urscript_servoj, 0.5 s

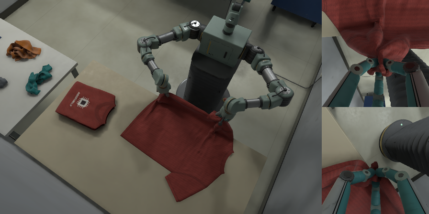R joints 93 40 -93 99 -115 117 82, 456 -204 80, -24 1 -97, -45 88 12, 3, tips 0 -9 143, 8 4 143, -9 6 143. L joints 110 42 -106 101 -104 111 -46, 455 228 142, -18 1 -98, 39 -92 -8, 13, tips 0 22 145, 8 7 146, -8 7 146. Torso joints 259. Base. Camera 1202 152 1506, -40 -20 -90, -49 87 2
servoj([1.6209, 0.6982, -1.6222, 1.7283, -2.0105, 2.0410, 1.4368]) # right
rq_move(249) # right
set_thumb([0.000, -0.009, 0.143]) # right
set_index([0.008, 0.004, 0.143]) # right
set_middle([-0.009, 0.006, 0.143]) # right
servoj([1.9173, 0.7367, -1.8508, 1.7704, -1.8173, 1.9379, -0.8066]) # left
rq_move(232) # left
set_thumb([0.000, 0.022, 0.145]) # left
set_index([0.008, 0.007, 0.146]) # left
set_middle([-0.008, 0.007, 0.146]) # left
set_torso([0.259])
set_base([0.000, 0.000, 0.0000])

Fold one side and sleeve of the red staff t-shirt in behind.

servoj([1.6475, 0.6181, -1.6861, 1.5069, -1.9558, 2.1173, 1.2524]) # right
rq_move(235) # right
set_thumb([0.000, 0.007, 0.133]) # right
set_index([-0.014, -0.008, 0.126]) # right
set_middle([0.015, -0.008, 0.125]) # right
servoj([1.9221, 0.6026, -1.9175, 1.4639, -1.7786, 2.0357, -1.0185]) # left
rq_move(200) # left
set_thumb([0.000, 0.004, 0.135]) # left
set_index([-0.029, 0.017, 0.118]) # left
set_middle([0.029, 0.017, 0.118]) # left
